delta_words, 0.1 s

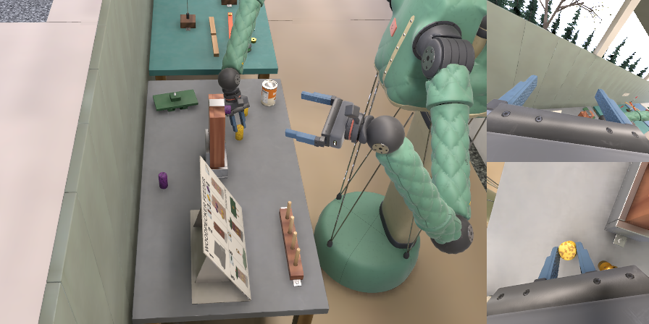R 45 1464 1615, 23 92 -31, -81 0 -59, 31. L 168 835 973, -92 7 38, 36 -22 91, 110. Camera 1527, 3 72 69, 100 -4 0

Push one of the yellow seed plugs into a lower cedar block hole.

R up 4 tipnear 1 cw 1 close 5 L right 0 tipaway 0
